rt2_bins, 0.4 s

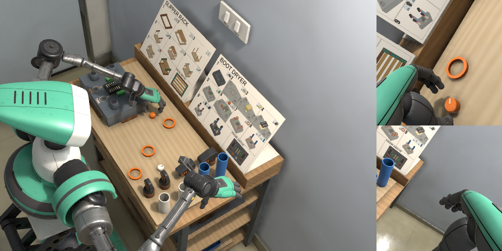R 431 -412 1105, 0 0 -100, 100 0 0, 96, tips 15 -12 123, 21 106 124, 4 106 125, -13 107 122, -28 104 102. L 558 235 825, 4 8 -100, -89 45 -1, 49, tips 15 -14 125, 24 -79 126, 7 -79 126, -10 -40 66, -22 -39 60. Base. Camera -104 -943 2378, 38 51 -77, 84 -54 5

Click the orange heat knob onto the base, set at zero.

0 128 128 128 128 128 128 0 128 128 128 128 128 128 128 128 128 128 128 128 128 128 128 128 129 113 129 129 132 160 128 123 128 128 135 128 128 135 128 128 128 128 128 128 128 128 128 128
